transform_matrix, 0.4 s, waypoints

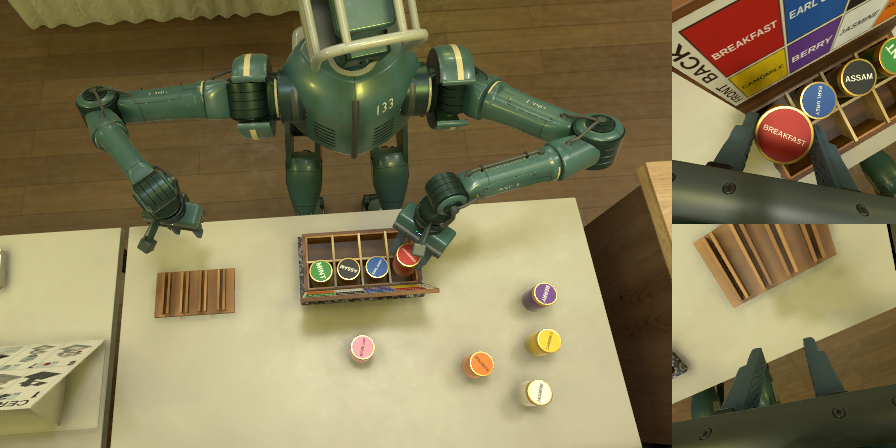R 308 -378 914, 0 0 -100, -22 -98 0, 40. L 400 100 936, 26 -22 -94, -66 -76 0, 51. Base. Camera 698 -67 1929, -36 2 -93, 5 100 0
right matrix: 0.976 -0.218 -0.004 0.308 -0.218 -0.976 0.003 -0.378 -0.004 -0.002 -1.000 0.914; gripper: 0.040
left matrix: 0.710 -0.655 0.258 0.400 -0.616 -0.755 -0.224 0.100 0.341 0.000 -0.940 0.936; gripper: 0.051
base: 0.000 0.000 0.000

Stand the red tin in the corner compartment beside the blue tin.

right matrix: 0.976 -0.218 -0.003 0.308 -0.218 -0.976 0.003 -0.378 -0.004 -0.002 -1.000 0.914
left matrix: 0.708 -0.659 0.256 0.400 -0.619 -0.753 -0.225 0.100 0.341 0.001 -0.940 0.913; gripper: 0.043
